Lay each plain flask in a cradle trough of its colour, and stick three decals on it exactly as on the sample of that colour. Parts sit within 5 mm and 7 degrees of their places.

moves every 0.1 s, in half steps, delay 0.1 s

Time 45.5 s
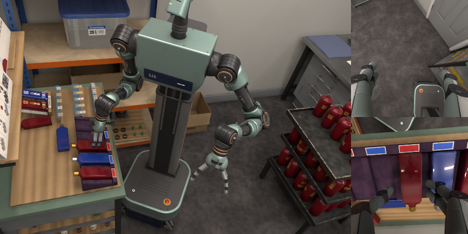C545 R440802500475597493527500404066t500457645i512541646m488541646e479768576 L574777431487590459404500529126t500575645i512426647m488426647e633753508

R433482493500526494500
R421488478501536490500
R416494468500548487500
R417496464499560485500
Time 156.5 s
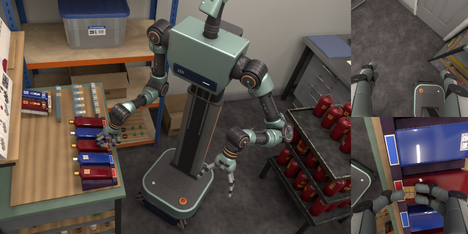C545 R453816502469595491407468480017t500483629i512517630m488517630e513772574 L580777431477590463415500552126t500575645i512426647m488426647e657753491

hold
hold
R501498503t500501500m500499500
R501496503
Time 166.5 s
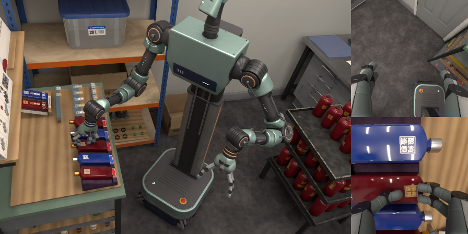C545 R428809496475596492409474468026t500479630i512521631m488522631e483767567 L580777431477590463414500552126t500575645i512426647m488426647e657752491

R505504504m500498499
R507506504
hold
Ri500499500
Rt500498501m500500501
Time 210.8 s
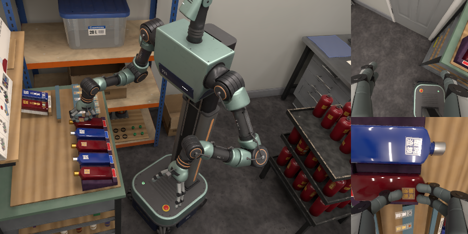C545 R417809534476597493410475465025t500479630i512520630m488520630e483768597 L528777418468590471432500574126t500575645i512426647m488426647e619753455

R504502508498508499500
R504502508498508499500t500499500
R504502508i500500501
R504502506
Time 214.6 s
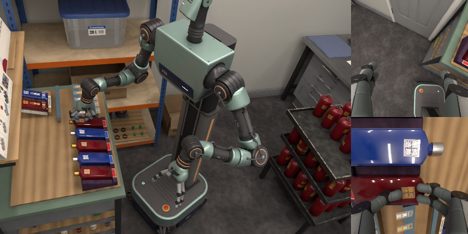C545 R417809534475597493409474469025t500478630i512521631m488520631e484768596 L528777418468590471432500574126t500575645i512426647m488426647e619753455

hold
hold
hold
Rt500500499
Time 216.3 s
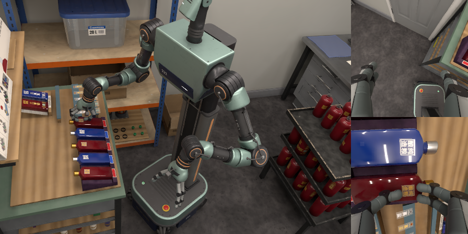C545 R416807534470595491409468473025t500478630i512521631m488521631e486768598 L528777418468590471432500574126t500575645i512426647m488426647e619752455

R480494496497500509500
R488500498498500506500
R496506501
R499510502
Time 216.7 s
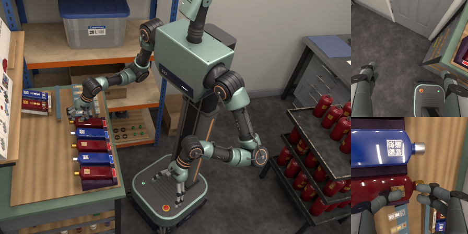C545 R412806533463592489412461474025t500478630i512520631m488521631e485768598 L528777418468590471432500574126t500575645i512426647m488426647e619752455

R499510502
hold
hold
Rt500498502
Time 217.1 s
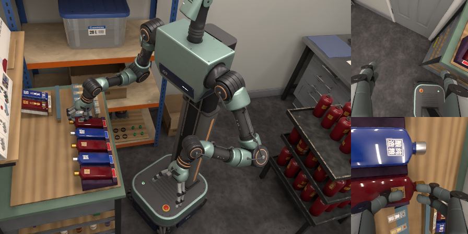C545 R412807533463592489412461473023t500480628i512520631m488521631e486768598 L529777418468590471432500574126t500575645i512426647m488426647e619753455

R497504501
R499498502t500497503
R503490503
R511482506501500496500t500497502
R516478508503500492500t500499500
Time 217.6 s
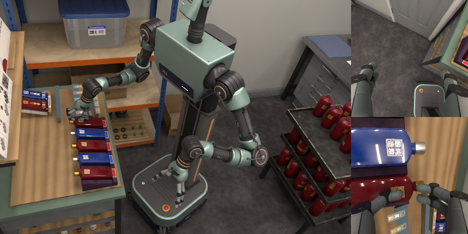C545 R412807533463592489412461473025t500478630i512520631m488521631e485768598 L528777418468590471432500573126t500575645i512426647m488426647e619753455

R521480507503500491500t500501499
R521486507504500489500
R513492504503500492500
hold
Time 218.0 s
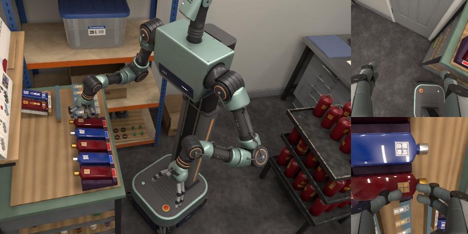C545 R416803534468594490410467473026t500478630i512520631m488521631e484768598 L528777418468590471432500573126t500575645i512426647m488426647e619752455

hold
hold
R492486518501502498500t500497500i500503500m500503500
R481476538500502494500
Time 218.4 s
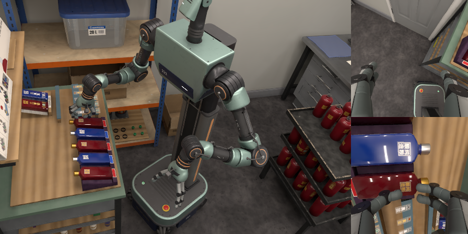C545 R417803534471595491409469473025t500478630i512520631m488521631e483768598 L528777418468590471432500574126t500575645i512426647m488426647e619752455

R463480560501502490500i500503500
R448488575502504488500
R439498583503504484500
R435502588504504482500
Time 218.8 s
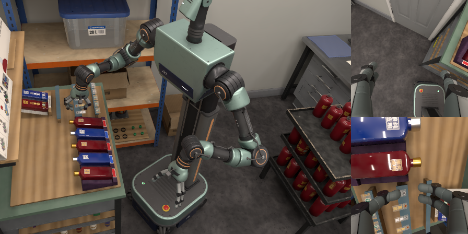C545 R408799547477597494406476474031t500475630i512523631m488523631e469757613 L528777418468590471432500574126t500575645i512426647m488426647e619752455

R435506588504506480500
R435512588504506480500
R439518581503504484500
R444524574502504488500
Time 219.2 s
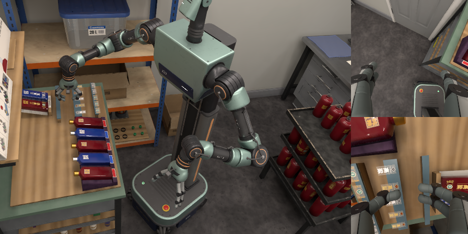C545 R394802566491600497403491477031t500475630i512523631m488523631e455740624 L528777418468590471432500574126t500575645i512426647m488426647e619752455

R455530559503502491500
R470530541502502494500
R487518519
hold
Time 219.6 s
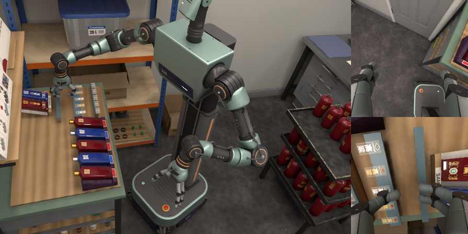C545 R385807576498600499402497479031t500475630i512523631m488523631e452739621 L528777418468590471432500574126t500575645i512426647m488426647e619752455

hold
hold
R502498501
hold
B498502500
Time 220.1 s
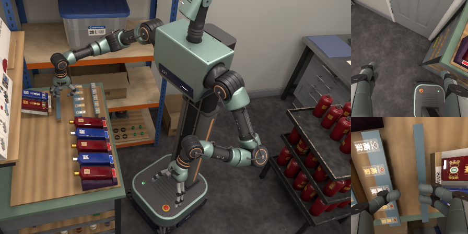C545 R385808577497600499402497479031t500475630i512523631m488523631e452739621 L528777418468590471432500574126t500575645i512426647m488426647e619752455

B494510502
B487520504
B480531506
R511490497 B473540508
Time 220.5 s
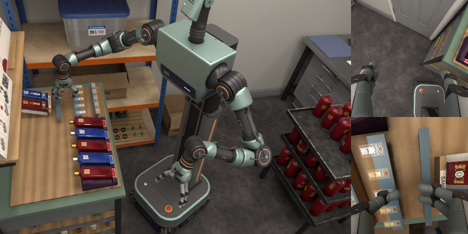C545 R389809574498600499402498479031t500475630i512523631m488523631e456739620 L534777417469590470432500573126t500575645i512426647m488426647e624752454

B468548509
B465551510
B463555511
B463555511
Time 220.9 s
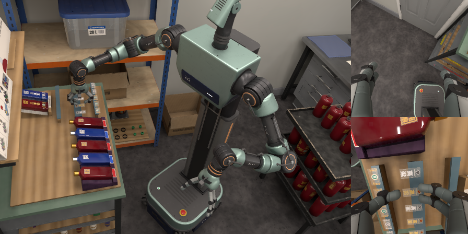C545 R414808564497600499403497476031t500475630i512523631m488523631e476739612 L563777410469590470430500571126t500575645i512426647m488426647e649752450

B465552510
B467549510
B472542509
B477534507
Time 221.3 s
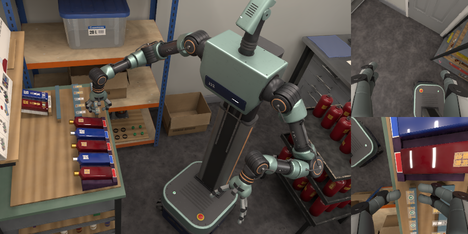C545 R439808553497600499404497473031t500475630i512523631m488523631e501740603 L593777404470590469428500569126t500575645i512426647m488426647e678752447

B483525505
B490514503
hold
hold
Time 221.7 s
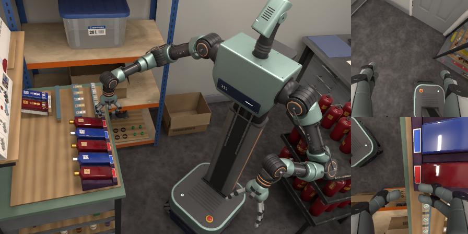C545 R451808549497600499404497472031t500475630i512523631m488523631e513740599 L606777402470590468427499568126t500575645i512426647m488426647e693753446

R495502503501500498500
hold
R506496500
hold
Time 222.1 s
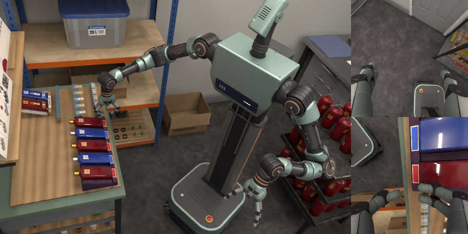C545 R449809550498600499404498472031t500475630i512523631m488523631e513740598 L604777403471590468427500568126t500575645i512426647m488426647e692753446

hold
hold
hold
hold
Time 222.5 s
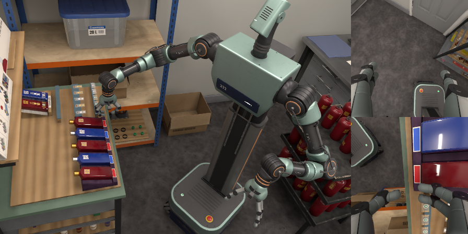C545 R450808550498600499404498472031t500475630i512523631m488523631e513740599 L605777403470590468427500568126t500575645i512426647m488426647e693752446

R484502518
R465508537
R444514555
R435520563
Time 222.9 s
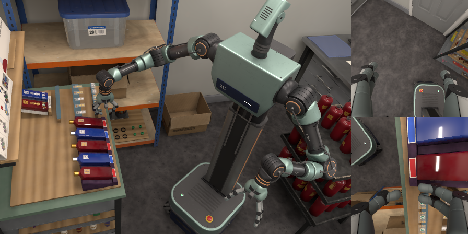C545 R444810554498600499404498472031t500475630i512523631m488523631e512739598 L605777403470590468427500568126t500575645i512426647m488426647e693752446

R441526556
R460526539
R479516520
hold
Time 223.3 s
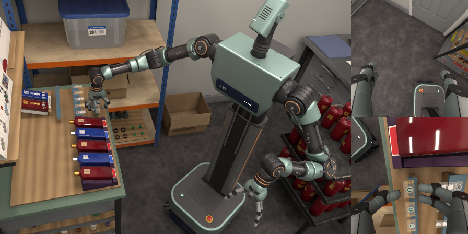C545 R433815565499600499404498472031t500475630i512523631m488523631e508739591 L605777403471590468427500568126t500575645i512426647m488426647e693752446

hold
hold
R502498501
hold
hold
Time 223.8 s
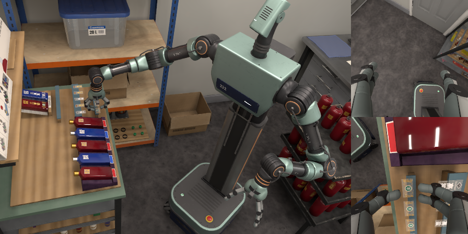C545 R432816565498600499404498472031t500475630i512523631m488523631e507740590 L605777403470590468427500568126t500575645i512426647m488426647e693752446

R503498499
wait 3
R502506501
R502514501
R504514501
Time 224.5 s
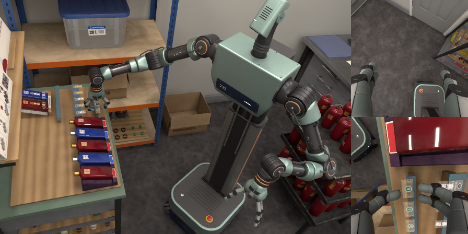C545 R432816565498600499404498472031t500475630i512523631m488523631e508740589 L605777403470590468427500568126t500575645i512426647m488426647e693752446

R504510501
hold
R502500501
hold
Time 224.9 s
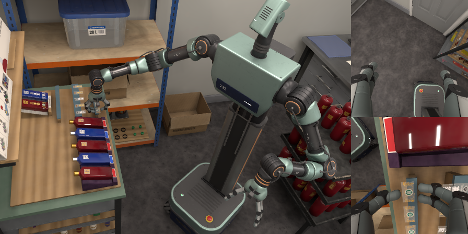C545 R433819565498600499404498472031t500475630i512523631m488523631e508741588 L605777403470590468427500568126t500575645i512426647m488426647e693752446

hold
Rt500506500i500496500m500495500
Rt500507500i500495500
R500498500i500495500m500495500
Rt500499500i500495500m500495500
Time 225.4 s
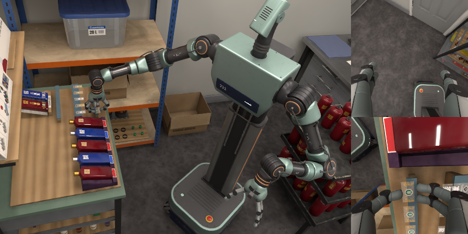C545 R433819565498600499404498472024t500479630i512520631m488520631e508741588 L605777403470590468427500568126t500575645i512426647m488426647e693752446

R498498499t500499499i500499499m500498499
R498498499501500498500t500501498
R498498499t500503499i500498499m500498499
R496498499t500503499m500498499
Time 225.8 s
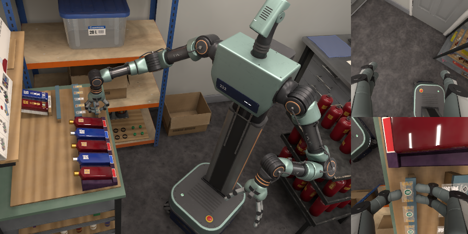C545 R432819565499600499404498472024t500478630i512519630m488518631e507741587 L605777403470590468427500568126t500575645i512426647m488426647e693752446

hold
Rt500503499
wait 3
R500500500500500500500
Rt500504499i500499500m500498499
R502500501501500498500
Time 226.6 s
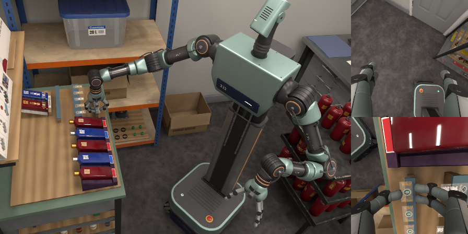C545 R432819565499600500404499472022t500478629i512517630m488517630e507741585 L605777403470590468427500568126t500575645i512426647m488426647e692753446

R504498501501500496500
R506498502503500492500t500503500i500501500m500500501
R504498501504500489500t500503500m500499500
R504496501504500487500t500503500m500499500
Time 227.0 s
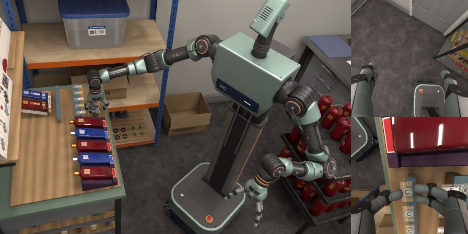C545 R432819565502600501404502472021t500480630i512516630m488518631e506741584 L605777403470590468427500568126t500575645i512426647m488426647e692753446

R502496501503500491500i500501501
R502494501503500492500i500502501m500498499
R504494501502500494500t500503498i500502502
R504492501t500503497
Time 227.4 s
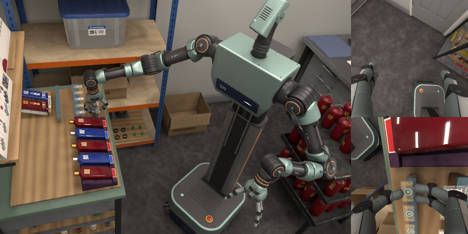C545 R432819565510599503405510471020t500480631i512516630m488519631e502739577 L605777403471590468427500568126t500575645i512426647m488426647e693752446

Rm500497499
Rt500502497i500502502
Ri500500499
Ri500499499m500500501
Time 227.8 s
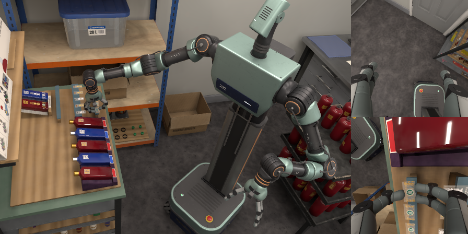C545 R433818565511599504405512472017t500483628i512518631m488517630e502739576 L605777403470590468427500568126t500575645i512426647m488426647e693752446

Rt500499500i500496499
R498500499501500498500t500500501i500498500m500499500
R496500499501500496500m500499499
R497498497t500500501
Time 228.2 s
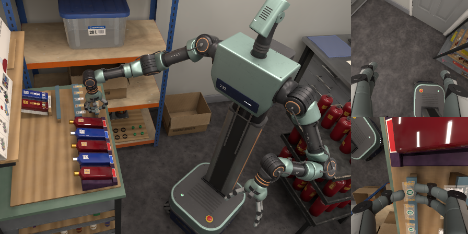C545 R432818565512599504405512472017t500483628i512516631m488517631e501738575 L605777403470590468427500568126t500575645i512426647m488426647e693752446

R499498497
R500498500499500502500t500501500m500499500
R501498503499500504500
R501496503i500499500
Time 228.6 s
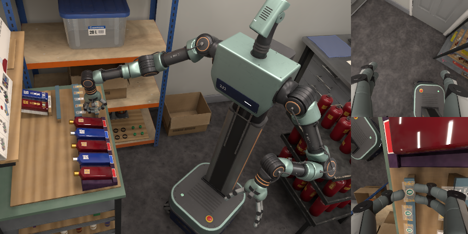C545 R432819564513599504405514472016t500483629i512516631m488516630e500737572 L605777403470590468427500568126t500575645i512426647m488426647e693752446

hold
Rm500499500
R502494501
R502490501499500502500
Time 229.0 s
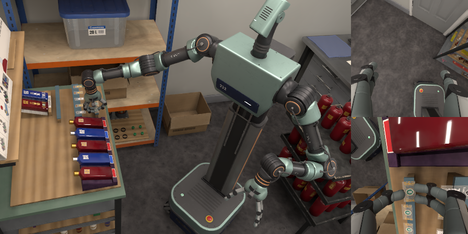C545 R431818565511599504405512472016t500483629i512516631m488516631e500738574 L605777403470590468427500568126t500575645i512426647m488426647e693752446

R504488501499500504500
R506482502498500506500
R506478502
R504484501499500502500
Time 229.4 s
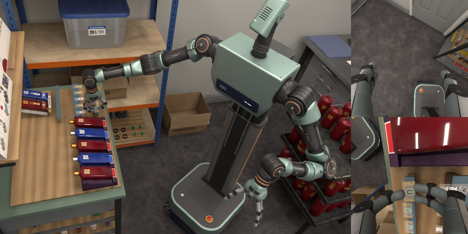C545 R431816565509600503405510472016t500483629i512516631m488516631e502739578 L605777403470590468427500568126t500575645i512426647m488426647e693752446

hold
hold
hold
R509480480499500502500
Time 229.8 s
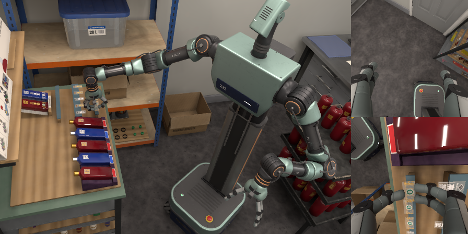C545 R432815565508600503405509472016t500483629i512516631m488516631e503739580 L605777403470590468427500568126t500575645i512426647m488426647e693752446

R519464456499500504500
R528460429497500508500
R533464408497500509500
R538470391497500509500
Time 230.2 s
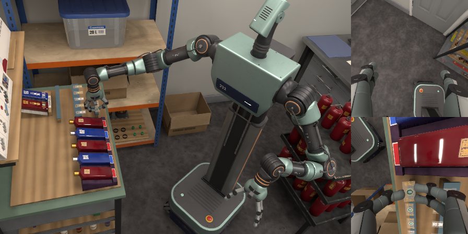C545 R434809556505600502404506471016t500483629i512516631m488516631e505740583 L605777403470590468427500568126t500575645i512426647m488426647e693752446

R540476387497500509500
R542482381494500511500
R541486383494500513500
R540488385496502513500
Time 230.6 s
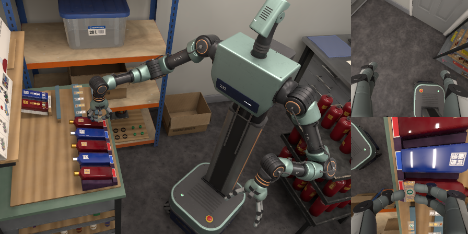C545 R443804532498600499404497471016t500483629i512516631m488516631e510748577 L605777403471590468427500568126t500575645i512426647m488426647e693752446

R540490380495502515500
R539492382495500515500
R538496384496500513500
R539498382496500513500
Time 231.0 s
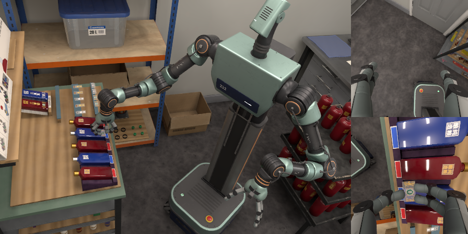C545 R451803507487599496405486472016t500483629i512516631m488516631e517756562 L605777403471590468427500568126t500575645i512426647m488426647e693752446

R538502384496500513500
R537508384496500513500
R533512389496500511500
R528520402497500508500
